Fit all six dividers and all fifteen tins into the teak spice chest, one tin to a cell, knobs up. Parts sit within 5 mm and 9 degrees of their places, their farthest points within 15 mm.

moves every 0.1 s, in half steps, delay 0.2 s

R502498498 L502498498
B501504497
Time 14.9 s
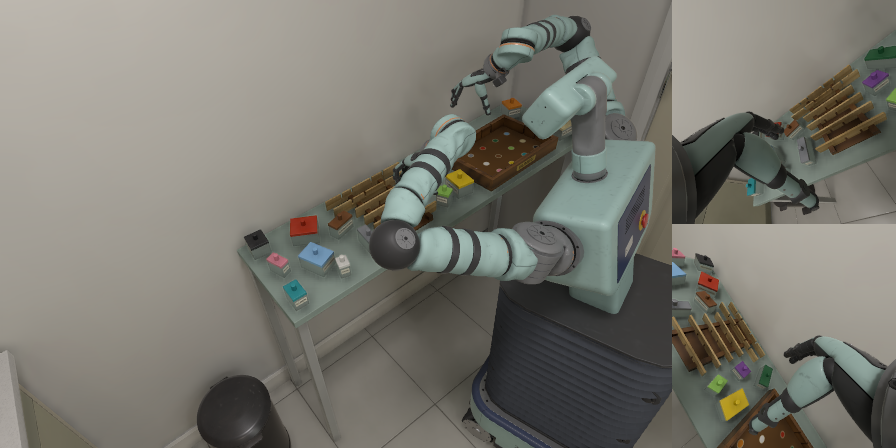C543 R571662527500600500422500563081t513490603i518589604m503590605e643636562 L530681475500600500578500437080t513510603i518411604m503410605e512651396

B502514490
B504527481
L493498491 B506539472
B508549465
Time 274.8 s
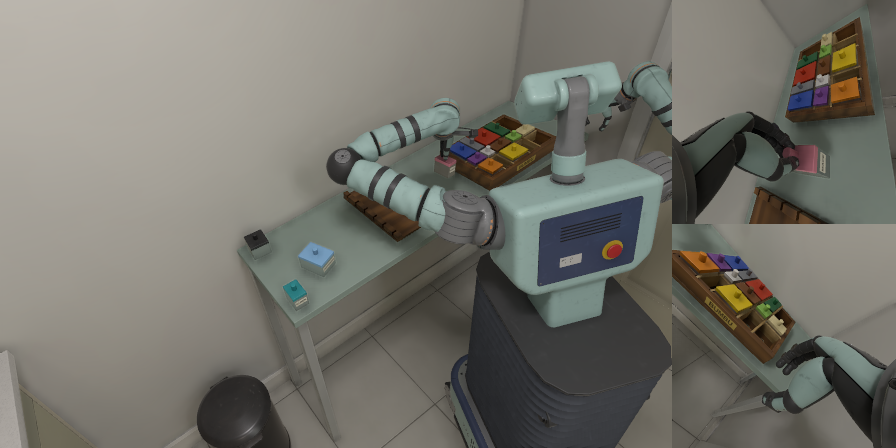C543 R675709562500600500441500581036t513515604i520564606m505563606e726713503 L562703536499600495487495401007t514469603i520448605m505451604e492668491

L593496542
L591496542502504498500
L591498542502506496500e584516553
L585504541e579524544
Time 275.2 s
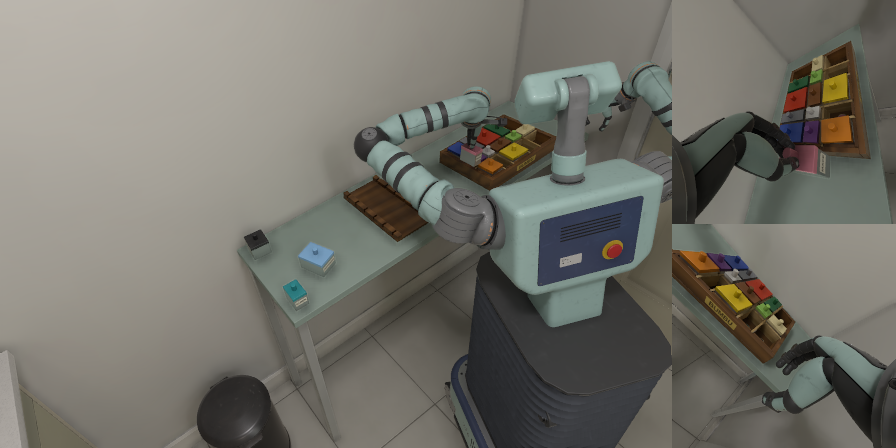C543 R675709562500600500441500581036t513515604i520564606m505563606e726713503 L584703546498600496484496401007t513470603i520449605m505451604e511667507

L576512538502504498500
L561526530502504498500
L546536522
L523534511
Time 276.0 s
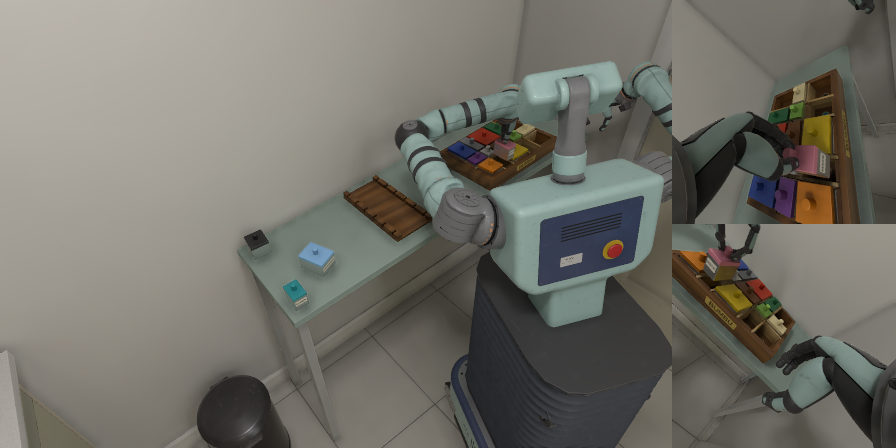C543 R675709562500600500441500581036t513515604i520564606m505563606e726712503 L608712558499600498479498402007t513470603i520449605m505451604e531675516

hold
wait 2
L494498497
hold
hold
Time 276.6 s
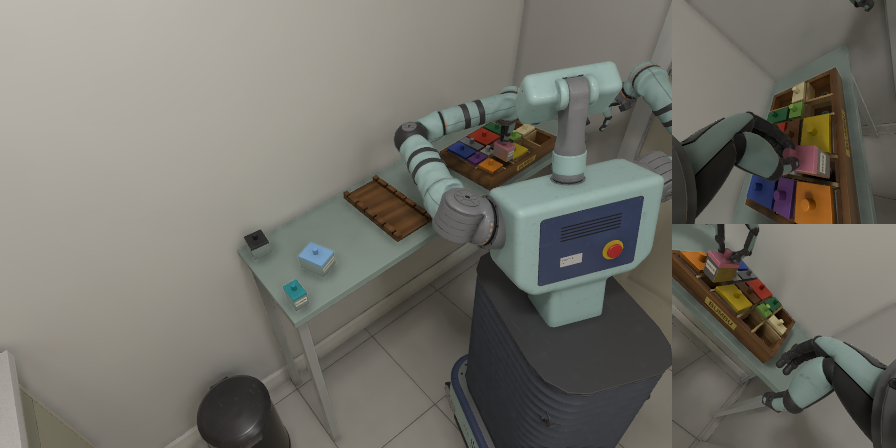C543 R675709562500600500441500581036t513515604i520564606m505563606e726713503 L607712558499600498479498402007t513470603i520449605m505451604e530675516

L499496496
hold
L498498498500498498500
L496508498501496496500
L494518497501494494500
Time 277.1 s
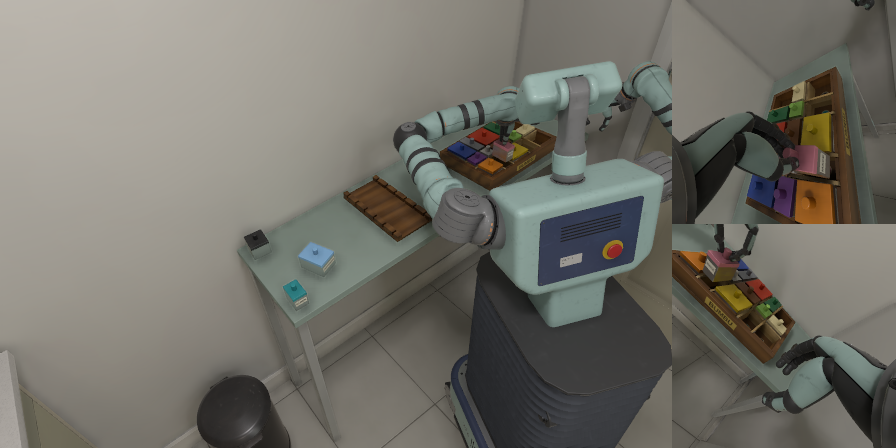C543 R675709562500600500441500581036t513515604i520564606m505563606e726713503 L607712558500600498479498402007t513470603i520449605m505451604e530676516

L494518497
L496514498500498498500
L498512498
L500510498
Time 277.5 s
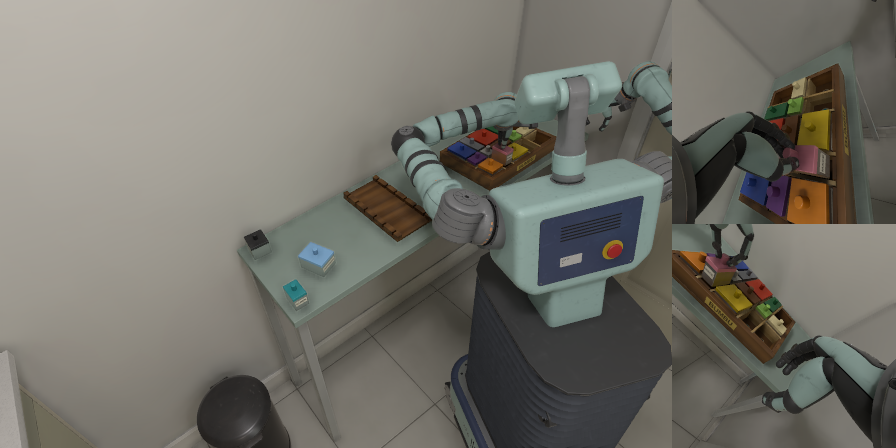C543 R675709562500600500441500581036t513515604i520564606m505563606e726713503 L606717558503600498482499402007t513470603i520449605m505451604e528679516

L498504498
hold
hold
hold
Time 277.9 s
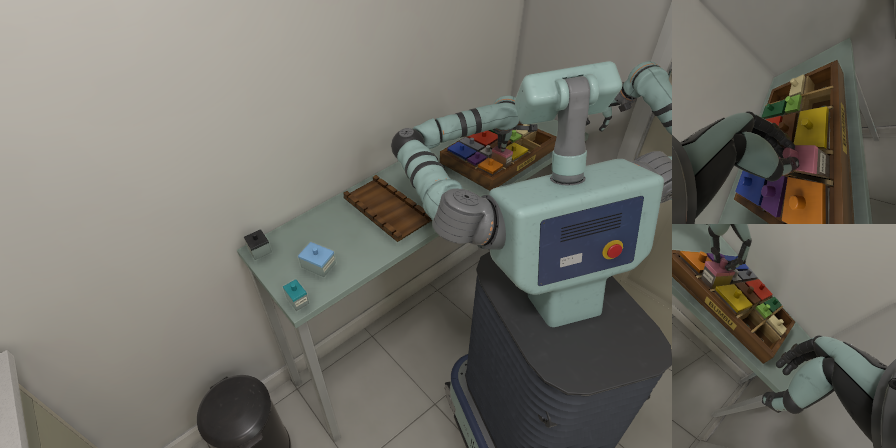C543 R675709562500600500441500581036t513515604i520564606m505563606e726713503 L606719558503600498483499402007t513470603i520449605m505451604e528680516

L500506498
L500518498
L498522498500500502500
L499522496
L498520498
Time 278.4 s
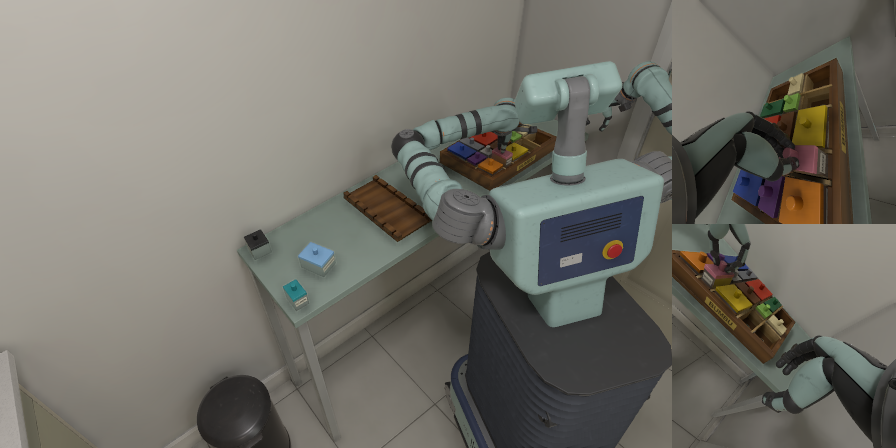C543 R675709562500600500441500581036t513515604i520564606m505563606e726713503 L606722558502600498482499402007t513470603i520449605m505451604e529682516

L498516498
L498508498
hold
hold
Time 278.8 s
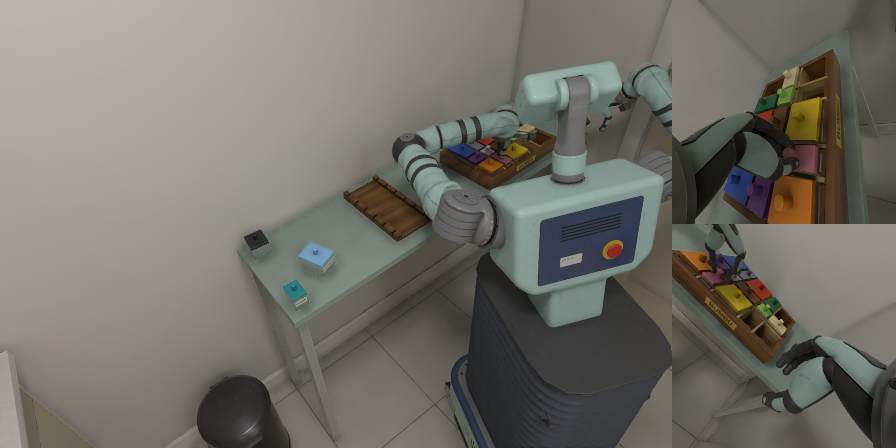C543 R675709562500600500441500581036t513515604i520564606m505563606e726712503 L606726558502600498483498402007t513470603i519449605m505451604e529685516

Lt500496499i500503500m500501500
Lt500501500i500501500m500501500
Li500499500m500499500
Lt500502500i500498500m500498500
Lt500502500i500497500m500497500
Lt500503500i500497500m500496500
Lt500509500i500491500m500490500
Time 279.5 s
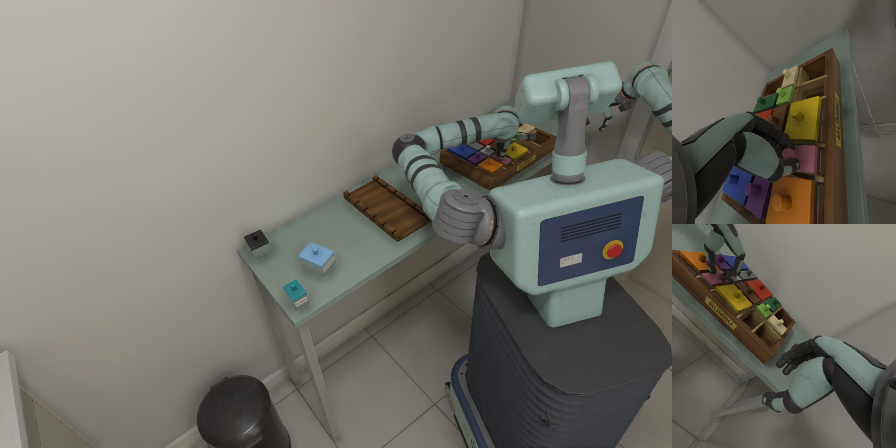C543 R675709562500600500441500581036t513515604i520564606m505563606e726713503 L606726558502600498483498402011t513472604i520447605m505450604e529685516

Lt500511501i500491500m500489501
hold
Lt500506501m501495501
Lt500503500
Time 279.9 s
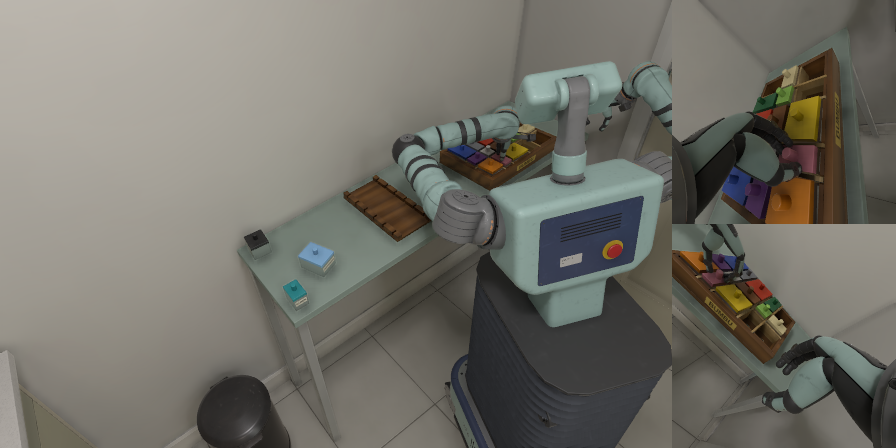C543 R675709562500600500441500581036t513515604i520564606m505563606e726713503 L606726558502600498482498402029t513481604i520439605m505440605e529685516

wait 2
Lm500498500
hold
L498494498
L498484498
L499468496
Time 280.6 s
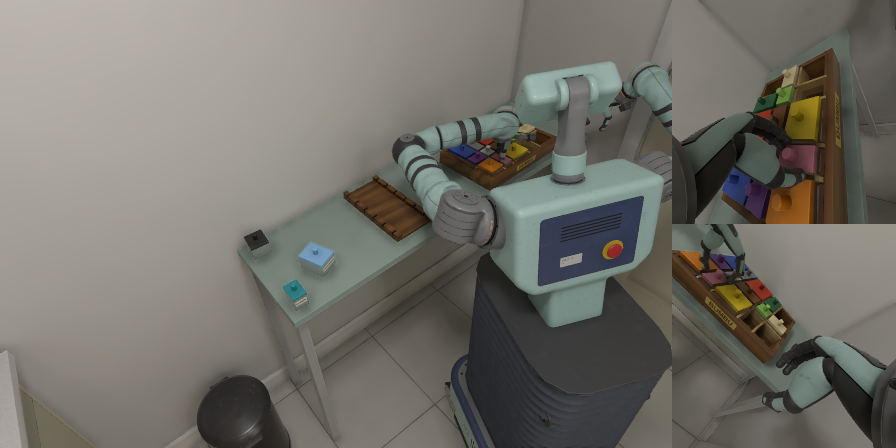C543 R675709562500600500441500581036t513515604i520564606m505563606e726713503 L606726558502600498483498402035t513485604i520437605m505436605e529685516

L479458491m500501500
L448456481500504500500
L423464472500508500500
L407476468500510500500
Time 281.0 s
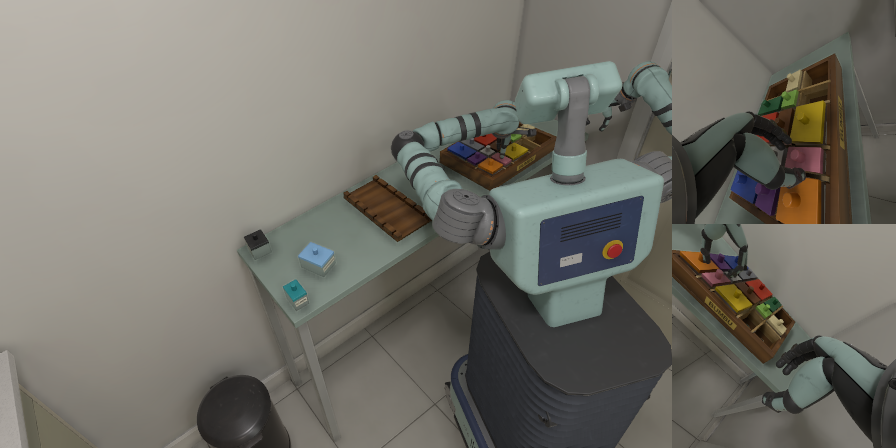C543 R675709562500600500441500581036t513515604i520564606m505563606e726713503 L603720557502600498482499402036t513485604i520437605m505436605e523680514

L401486467500510500500
L399490467500508500500
L399490467500508502500e414512433
L399490467500510502500
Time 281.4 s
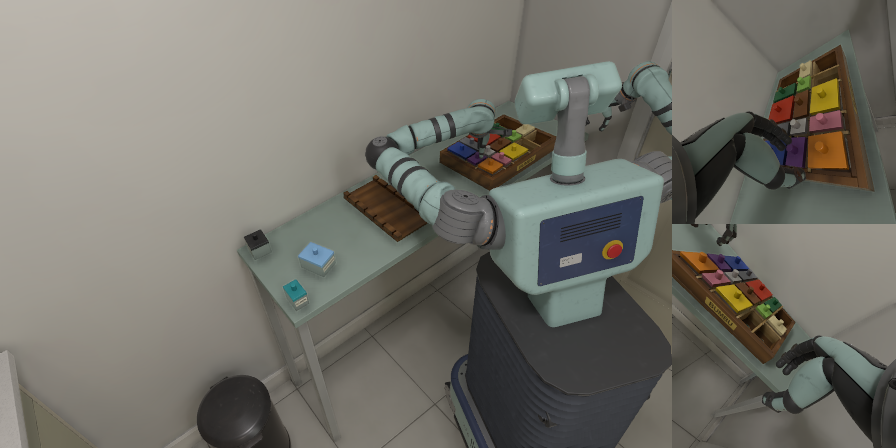C543 R674709562500600500441500581036t513515604i520564606m505563606e726713503 L583715550502600499475499403035t513485604i520437605m505436605e503679503

L400492465500510502500
L400492465500510502500
L399492467498510500500
L399492467498508500500
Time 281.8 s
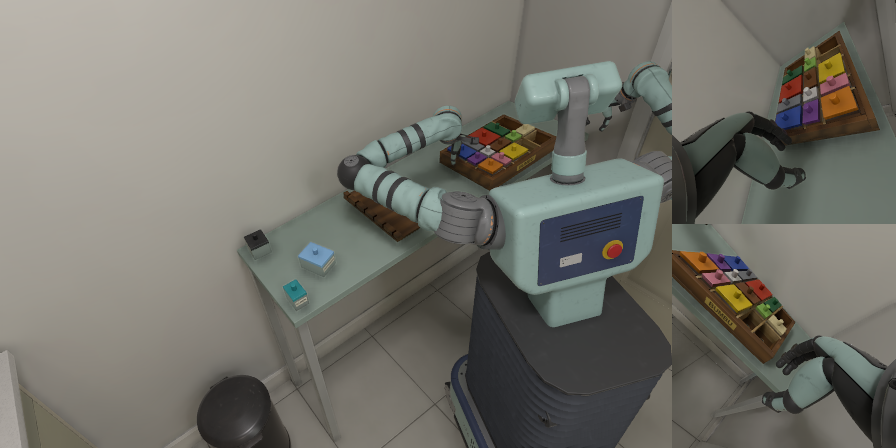C543 R675709562500600500441500581036t513515604i520564606m505563606e726713503 L561714543501600499468500405035t513485604i520437605m505436605e486680484

L401492467500508502500
L401492467500510502500
L401490467500510500500
L401490467500508500500
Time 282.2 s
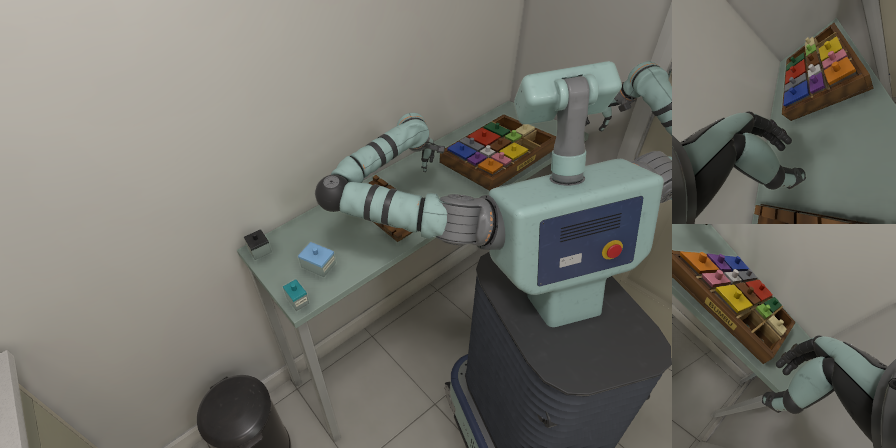C543 R674709562500600500441500581036t513515604i520564606m505563606e726713503 L539712536501600499462500408035t513485604i520437605m505436605e476675460

L401490467500508502500
L401492467500510502500
L403492467500510502500
L403490467500510502500
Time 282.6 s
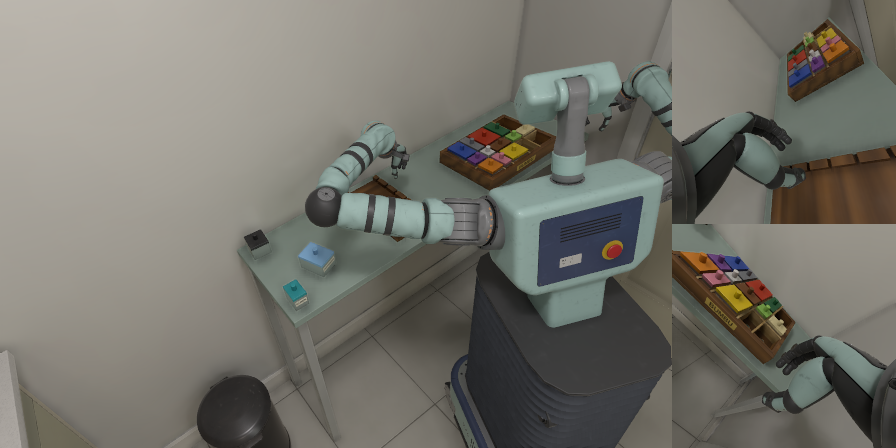C543 R674709562500600500441500581036t513515604i520564606m505563606e726713503 L517711529501600499455500410035t513485604i520437605m505436605e476664439

L406492466500510502500
L410494466500510500500
L423498472500508500500
L446500481500506502500
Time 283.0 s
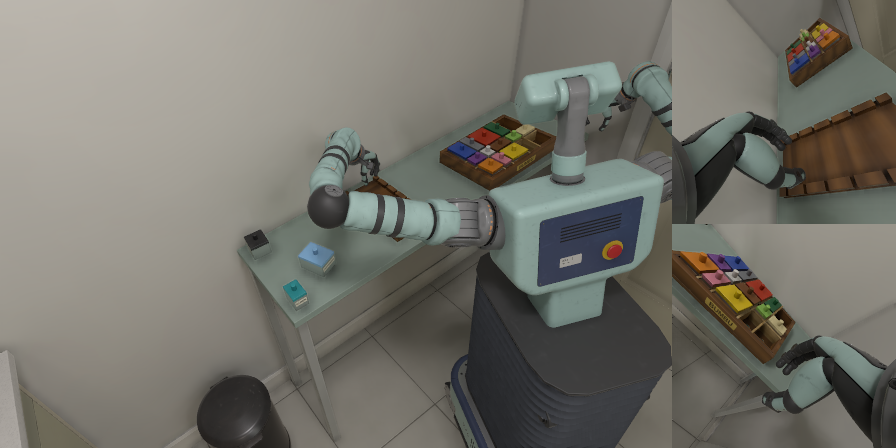C543 R674709562500600500441500581036t513515604i520564606m505563606e726713503 L495709522501600500449500414035t513485604i520437605m505436605e481654430

L469500488500504502500
L489500493
hold
hold
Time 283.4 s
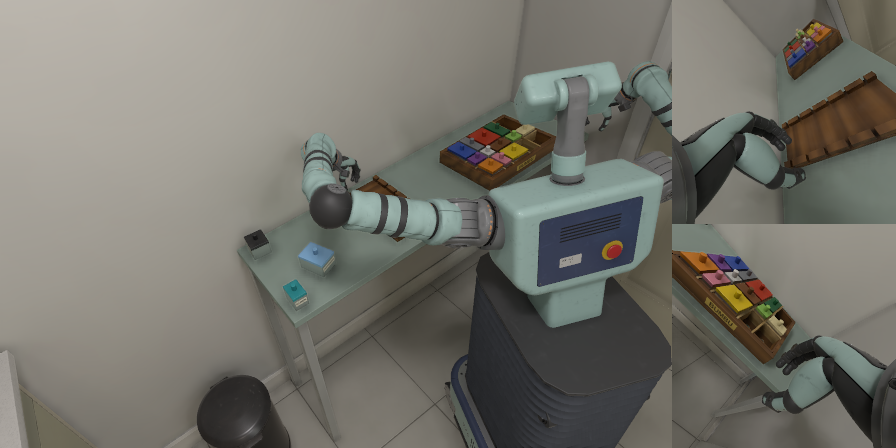C543 R674709562500600500441500581036t513515604i520564606m505563606e726713503 L485710518501600500446501416035t513485604i520437605m505436605e481654429

hold
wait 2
L502498498
L504498499
hold
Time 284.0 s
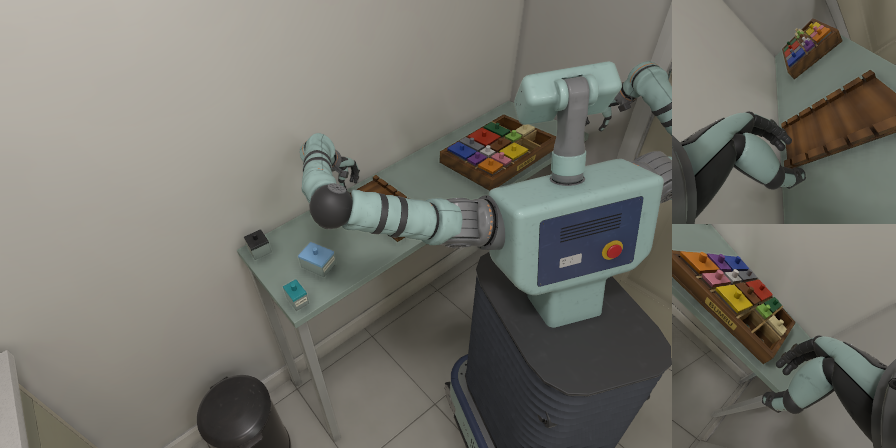C543 R674709562500600500441500581036t513515604i520564606m505563606e726713503 L485710518500600500446500416035t513485604i520437605m505436605e481654429

hold
hold
B500503503
B501512511
B502524522
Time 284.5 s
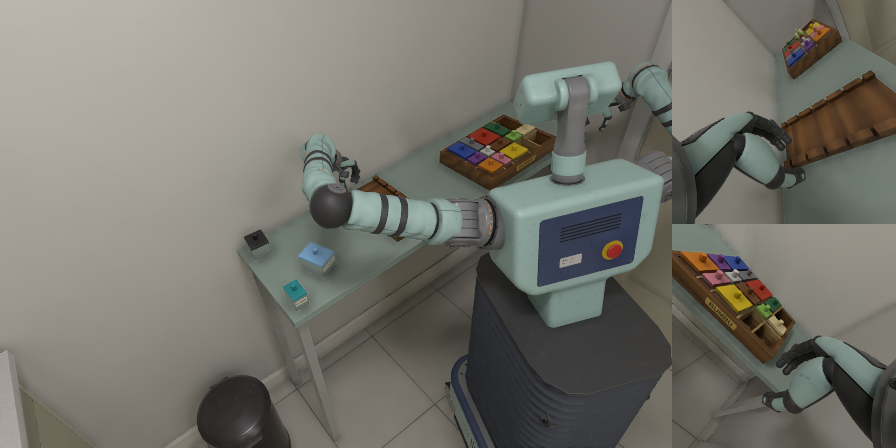C543 R674709562500600500441500581036t513515604i520564606m505563606e726713503 L485710518500600500446500416035t513485604i520437605m505436605e481654428

B502537533
B501547542
B501555549
B501559554
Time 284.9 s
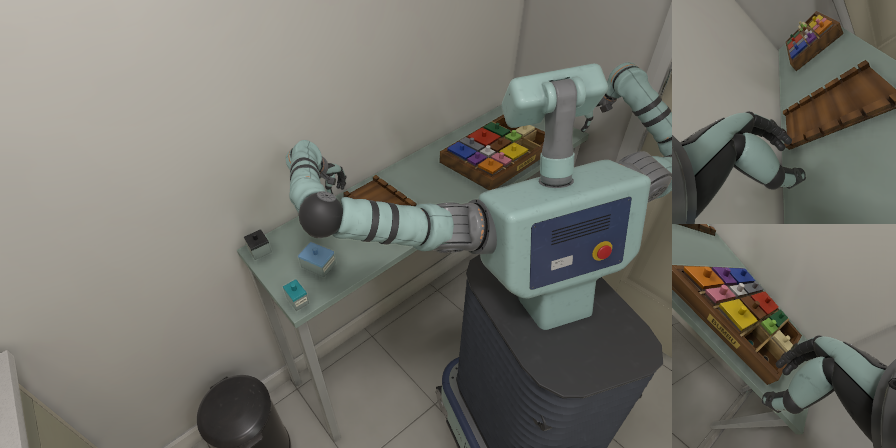C543 R652710565500600500435500576036t513515604i520564606m505563606e703712511 L467710506500600500453500412035t513485604i520437605m505436605e467654413

B501561556
B501560555
B501556551
B502549545
